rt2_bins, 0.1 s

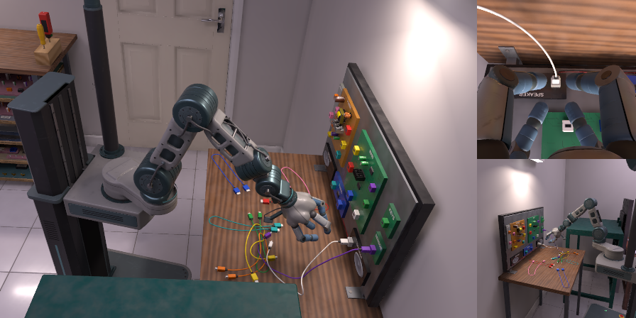R 703 -36 151, 68 15 -71, 33 81 49, 42, tips 0 -31 157, 30 0 157, 0 30 157, -30 0 157. Base. Camera 528 -918 1068, -9 78 -62, 98 18 9

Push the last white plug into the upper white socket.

0 122 129 121 125 138 142 187 128 128 128 128 128 128 128 128 128 128 128 128 128 128 128
